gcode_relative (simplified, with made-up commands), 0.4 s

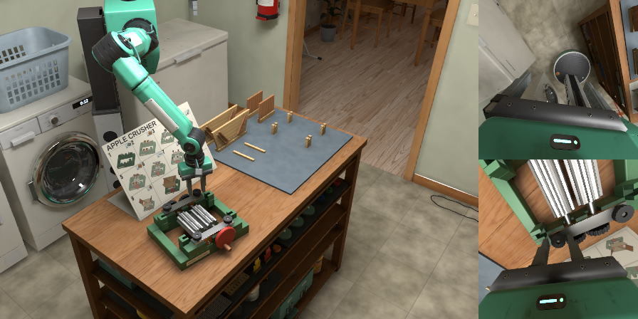R 200 -746 109, 0 1 -100, -98 -19 0, 37. L 352 278 429, -1 0 -100, 0 -100 0, 110. Base. Camera 69 -2018 1138, 18 80 -58, 98 -22 0

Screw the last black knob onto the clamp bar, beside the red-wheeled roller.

T1 G91 G1 X0.2 Y0.3 Z0.0 A-0.3 B0.0 C49.7 S37.2
